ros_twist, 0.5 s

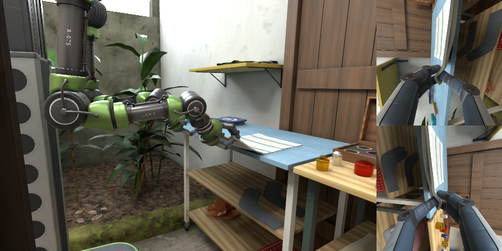R 552 -207 883, 93 25 -27, 26 7 96, 0, tips 0 -8 146, 12 3 147, -12 3 147. L 520 23 883, 96 2 -27, -27 -1 -96, 0, tips 0 7 146, 12 -5 147, -12 -4 147. Base. Camera 95 -903 1073, 36 92 -18, 93 -37 0

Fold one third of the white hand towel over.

right_twist: {linear: {x: -0.012, y: -0.002, z: 0.008}, angular: {x: 0.00, y: 0.00, z: 0.00}}
right_gripper: {position: 0.000}
right_thumb: {thumb_x: 0.000, thumb_y: 0.000, thumb_z: 0.000}
right_index: {index_x: 0.000, index_y: 0.000, index_z: 0.000}
right_middle: {middle_x: 0.000, middle_y: 0.000, middle_z: 0.000}
left_twist: {linear: {x: -0.010, y: -0.001, z: 0.007}, angular: {x: 0.00, y: 0.00, z: 0.00}}
left_gripper: {position: 0.000}
left_thumb: {thumb_x: 0.000, thumb_y: 0.000, thumb_z: 0.000}
left_index: {index_x: 0.000, index_y: 0.000, index_z: 0.000}
left_middle: {middle_x: 0.000, middle_y: 0.000, middle_z: 0.000}
cmd_vel: {linear: {x: 0.000, y: 0.000}, angular: {z: 0.000}}
